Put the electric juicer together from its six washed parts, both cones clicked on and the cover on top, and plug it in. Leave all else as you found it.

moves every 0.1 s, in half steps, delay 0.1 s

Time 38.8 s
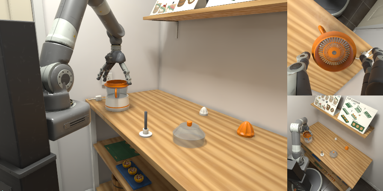C515 R455566573499600499412499548152t500408676i530617663m500590678r470620660e433454487

Ri500506495r500503498
R500496500t500505500m500496500
R500478500t500513500m500488500
R501460496500502500500
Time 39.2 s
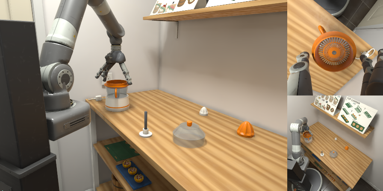C515 R455565573499600499412499548152t500410677i530624657m500588678r470625657e432454487

R508456479500506500500t500509499m500489500
R519464457500510502500t500508499m500489499
R532480431502516502500t500507500m500489500
R540496412502520502500t500507500m500489500
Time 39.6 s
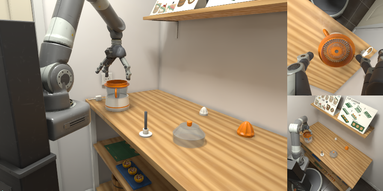C515 R457557568498600500414499552130t500421676i530625657m500575678r470625657e431451481

R544504403502520502500t500507500m500488500
R546508401502518500500t500507500m500488500
R546510403500520500500t500507500m500488500
R544510403500520502500t500508499m500488500
